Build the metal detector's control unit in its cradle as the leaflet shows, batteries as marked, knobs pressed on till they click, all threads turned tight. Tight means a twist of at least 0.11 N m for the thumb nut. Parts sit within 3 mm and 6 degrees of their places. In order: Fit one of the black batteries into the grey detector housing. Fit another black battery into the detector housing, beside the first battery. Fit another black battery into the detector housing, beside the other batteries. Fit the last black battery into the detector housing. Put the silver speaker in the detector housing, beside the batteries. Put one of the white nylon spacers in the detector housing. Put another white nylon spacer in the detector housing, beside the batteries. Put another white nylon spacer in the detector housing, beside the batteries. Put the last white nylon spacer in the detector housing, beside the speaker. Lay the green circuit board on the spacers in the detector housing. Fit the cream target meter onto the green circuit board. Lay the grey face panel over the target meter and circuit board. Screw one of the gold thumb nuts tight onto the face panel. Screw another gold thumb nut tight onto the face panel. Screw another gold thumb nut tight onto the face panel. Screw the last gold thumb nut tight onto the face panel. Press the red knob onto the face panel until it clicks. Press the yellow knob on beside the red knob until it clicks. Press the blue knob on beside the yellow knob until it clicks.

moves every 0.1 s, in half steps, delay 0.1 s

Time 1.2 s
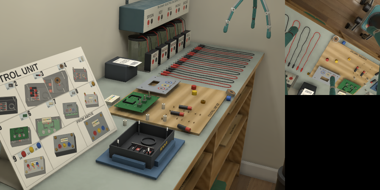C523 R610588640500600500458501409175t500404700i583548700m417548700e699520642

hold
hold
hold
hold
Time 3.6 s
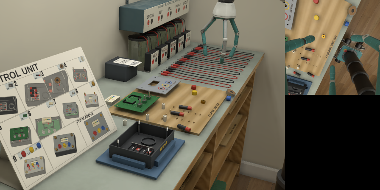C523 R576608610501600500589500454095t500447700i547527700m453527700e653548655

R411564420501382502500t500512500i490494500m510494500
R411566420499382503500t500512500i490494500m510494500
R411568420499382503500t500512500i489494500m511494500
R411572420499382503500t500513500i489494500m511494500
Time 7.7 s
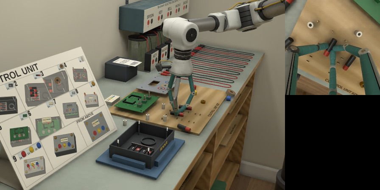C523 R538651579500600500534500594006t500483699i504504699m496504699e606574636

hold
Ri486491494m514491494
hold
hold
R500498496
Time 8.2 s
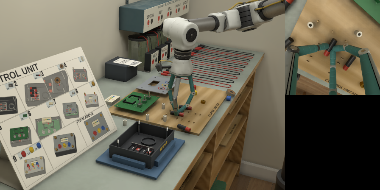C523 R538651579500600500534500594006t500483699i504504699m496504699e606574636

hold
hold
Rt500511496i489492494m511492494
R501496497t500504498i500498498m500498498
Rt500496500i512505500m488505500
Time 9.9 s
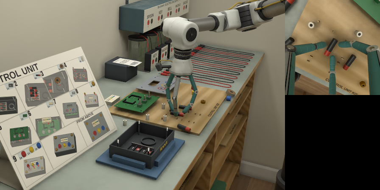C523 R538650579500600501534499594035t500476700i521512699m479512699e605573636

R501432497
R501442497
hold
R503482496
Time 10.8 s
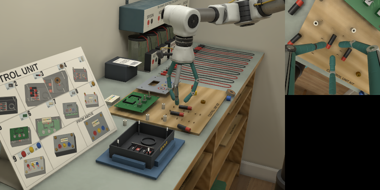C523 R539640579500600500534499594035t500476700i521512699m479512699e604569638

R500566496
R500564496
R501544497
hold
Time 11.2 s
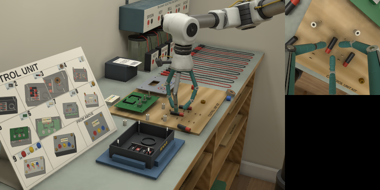C523 R538650578500600500534500594035t500476700i521512699m479512699e605573636

R501506497
Rt500503500i498499500m502499500
Rt500505500i496498500m504498500
Rt500505500i496498500m504498500
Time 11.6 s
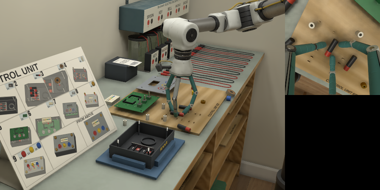C523 R538651578500600500534500594034t500477699i520512699m480512699e606574636

Rt500505500i496498500m504498500
Rt500505500i496498500m504498500
Rt500505500i496498500m504498500
Rt500501500i496497500m504497500
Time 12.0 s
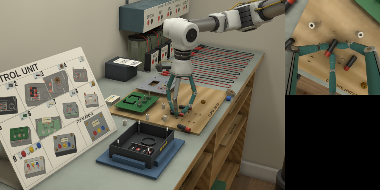C523 R538652578500600500534500594021t500484700i515509699m485509699e606574636

Ri496497500m504497500
Ri496497500m504497500
Ri496497500m504496500
Ri495496500m505496500
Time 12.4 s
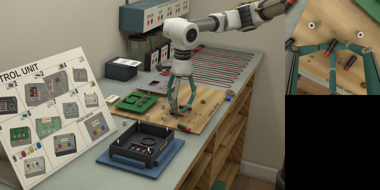C523 R538651578500600500534500594016t500483700i511507700m489507700e606574636

Rt500501499i495496499m505496499
Ri494496499m506496499
Ri495496499m506496499
Ri499498499m501498499
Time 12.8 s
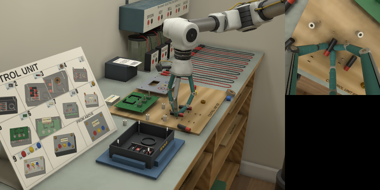C523 R538651578500600500534500594011t500481700i507505700m493505700e606574636

Rt500507498i494495497m506495497
Rt500512496i488492494m512492494
Rt500514495i485490492m515490492
hold
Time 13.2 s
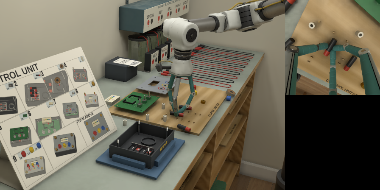C523 R538651578500600500534500594008t500482699i505504699m495504699e606574636

hold
Ri486491494
Rm514491494
hold
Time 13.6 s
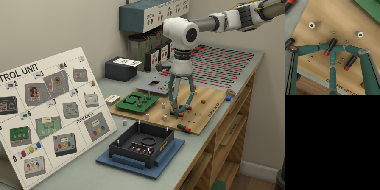C523 R538651578500600500534501594005t500483699i504504698m496504699e606574636

hold
R499478494500504500500t500508498i491493496m509493496
R496454482500510500500t500506499i493495497m507495497
R482438446500530500500
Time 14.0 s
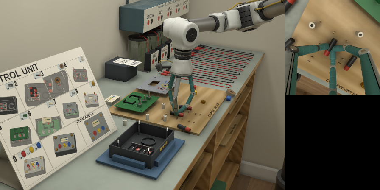C523 R538651578500600500534500594005t500484698i504504699m496504699e606574636

R468434409498552501500m507495497
R456444377497572499500t500503500i491497497m509496497
R450454364497582499500t500497502i499502501m501502501
R463470395497564499500t500501502i498501501m502501501
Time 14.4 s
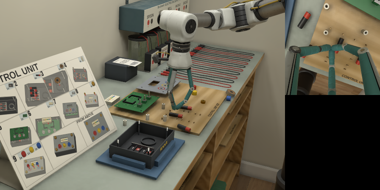C523 R533640564499600498560502580000t500490698i504500698m496500699e593575627

R480484438t500502501
Rt500505500
Rt500505500
Rt500505500
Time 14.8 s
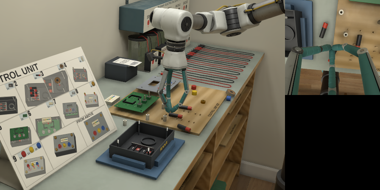C523 R529638554500600498576502565001t500491700i505502700m495502700e588576622

Rt500506499
Rt500504498i493497497m507496497
R485504492502494499500t500500499i496498498m504498498
R463512485502484499500t500492500i505503499m495503499
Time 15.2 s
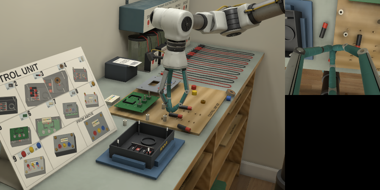C523 R529638554499600497576502565000t500494700i505503700m495503700e588576622

R446520478504478500500t500485500i514508499m486508499
R441526476504476500500t500485500i515509500m485509500
R454522480504480500500
R474514488
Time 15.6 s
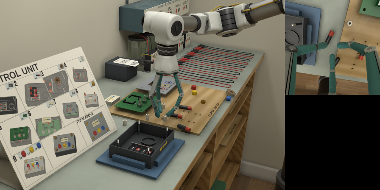C523 R521641551500600499568500573031t500478700i519511699m481511700e583575617

hold
hold
hold
R501516497
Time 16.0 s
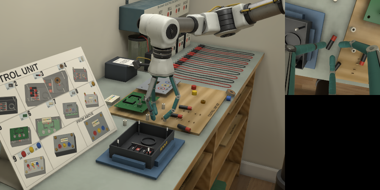C523 R519643551500600500566500575035t500476700i521512700m479512700e580575615

R501532497
R501548497
R501552497
R501550497
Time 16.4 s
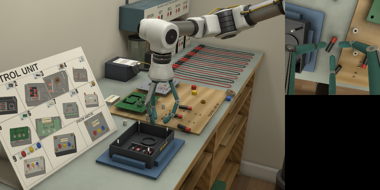C523 R519648551500600500566500575035t500476700i521512700m479512700e581577614

R501542497
R501528497
hold
hold
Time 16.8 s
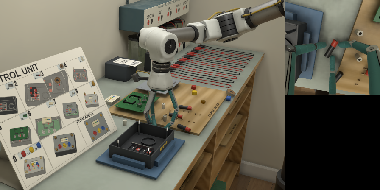C523 R519654551500600500566500575035t500476700i521512699m479512700e582579613

hold
R501500497
R501496497t500503500i498499500m502499500
Rt500505500i496498500m504498500
Rt500505500
Rt500505500i496498500m504498500
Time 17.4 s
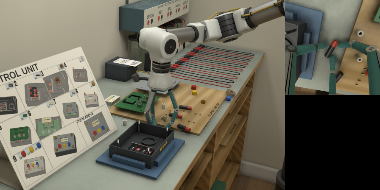C523 R519654550500600500566500575030t500479700i519511699m481511699e582579613

Rt500505500i496498500m504498500
Rt500505500i496498500m504497500
Rt500501500i496497500m504497500
Ri496497500m499500500
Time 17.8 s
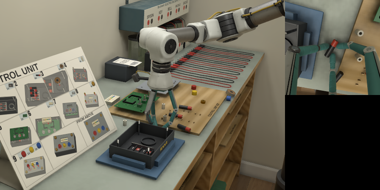C523 R519654550500600500566500575020t500484700i514509700m486509700e582579613

Ri496496500
Ri496496500
Rt500504499i497497499m504497499
Rt500510497i492494496m511493497
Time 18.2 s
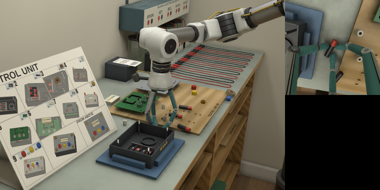C523 R519654550500600500566500575019t500483700i511507700m485509700e582579613

Rt500514495i487491493m516490494
Rt500515495i487490494m512491495
Rt500513495m509492495
Rm508492496
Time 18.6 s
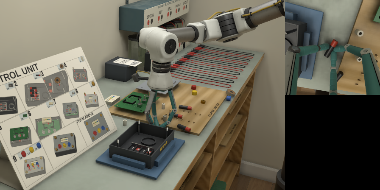C523 R519654550500600500566500575008t500485699i504507697m494507697e582579613

hold
hold
R501476497
R500450491500506500500
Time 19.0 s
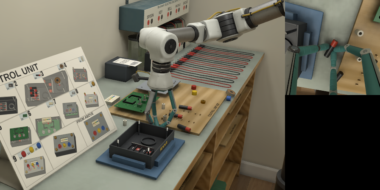C523 R519654550500600500566500575008t500485699i504507698m495507697e582579613

R495420467500524500500
R490406436502546499500
R483412399504574500500
R479432372506594499500
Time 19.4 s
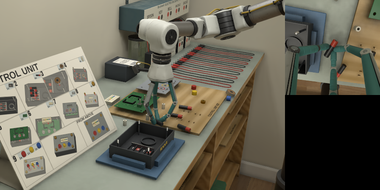C523 R518644547500600500573500568008t500485699i504507698m495507697e579576611

R475458356506608499500e427488380
R476476349507612501500e429478372
R474488350508614503500e436474369
R477496355508610503500e449478367
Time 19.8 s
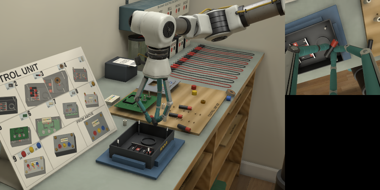C523 R514636526502600503598498520008t500485699i504507698m495507697e567574594

R482498379506592504500e462480387
R488498410505570502500e471476416
R493498445504542503500e483480453
R496498475501522502500
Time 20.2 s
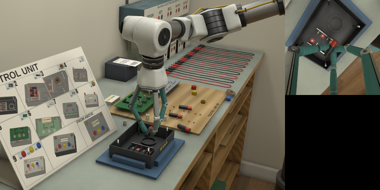C523 R511636506503600506594499467008t500485699i504507698m495507697e560570574

R500498491
R501498497
hold
hold
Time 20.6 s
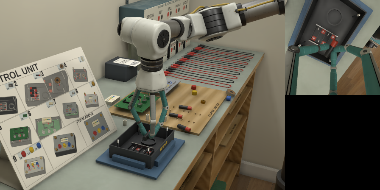C523 R510636503503600506591500458008t500485699i504507698m495507697e559569572

R503528501500498500500
R501556502500496500500
R502574504
R500570500
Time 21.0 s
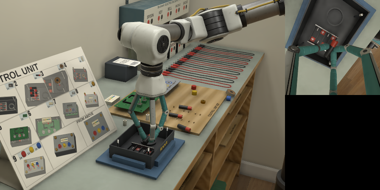C523 R510641503503600506591500459008t500485699i504507698m495507697e559570571

R501548493
R497526490
hold
hold
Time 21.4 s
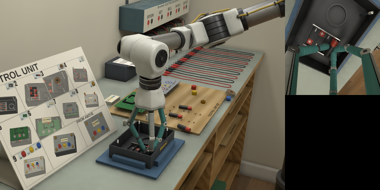C523 R510649502503600506591500459008t500485699i504507698m495507697e561574570

hold
hold
R501498497
hold
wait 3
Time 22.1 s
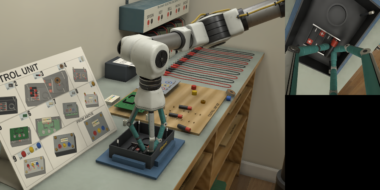C523 R510649502503600506591500459008t500485699i504507698m495507697e561574570

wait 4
Rt500508497i497494497m502495498
R500498496t500501500i506499501m494499501
Rt500497501i511502502m490502502
Rt500497501i511502502m489502503
Rt500498500i509502501m490501502
Ri504501500m493500501
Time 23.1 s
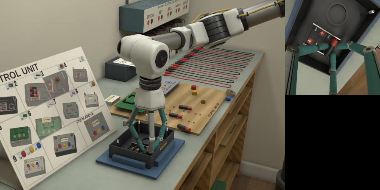C523 R510648502503600506591500459022t500482700i515509699m486510699e561574570

Ri501500500m495499501
R499494498i499499500m496498500
R500484500496502502500
R497476504493502504500t500503500i497499500m502496500
R496476506491504504500t500505500i495498500m504496500
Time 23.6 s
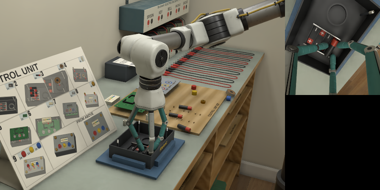C523 R510648502502600505591500459026t500481699i517509699m482512700e561574571

R496480506489504505500t500505500m500498499
Rt500505500i496498500m499498499
Rt500505500i496497500
Rt500505500i496497500
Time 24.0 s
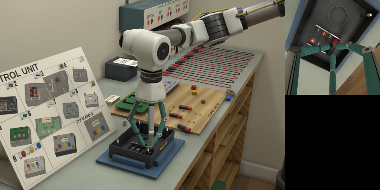C523 R509645503500600501591500458017t500487699i512507699m484509699e561574575

Rt500505500i496497500
Rt500505500i496498500
R501502497t500505500i495498500
R501510497i495498500
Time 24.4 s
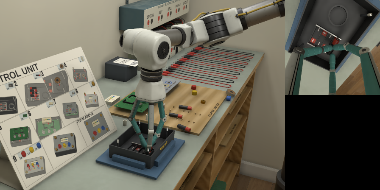C523 R509645503500600500591500458009t500494700i507504700m484509699e562574575

R500518496t500505498i494496497m506496498
R500524496t500505498i494495497m506496499
R500530496
R498532496
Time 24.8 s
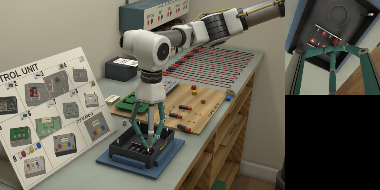C523 R509646503500600499591500458001t500496699i504504699m490507698e562575575

R498532496
R498532496t500507497i492494497m501498499
R499534494i492494498
R499534494
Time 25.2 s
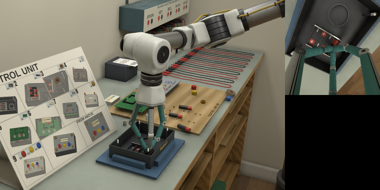C523 R509648503499600499591500458000t500496699i503504697m494505697e562575575

hold
hold
R500512496i493494499
R501490497t500503499i497497501m498500501
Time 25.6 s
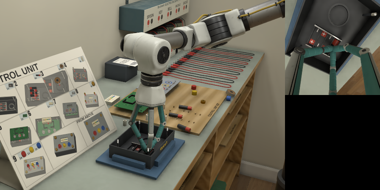C523 R509648503499600499591500458000t500496699i504503697m494505697e562575574

R501464497t500496500i504501502m496501502
R506440504502496499500t500493500i506502502m496501502
R528424533503472501500t500488501i510505501m491504502
R555430571503444501500t500485501i513507501m488506501
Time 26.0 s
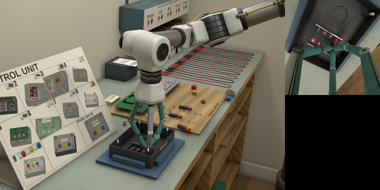C523 R509644502500600500591500458005t500492699i507504699m491505698e561574575

R579450608504418503500i511506500
R592474626503404501500t500494500m495503500e548488646
R600492633504396500500
R603504634506394499500
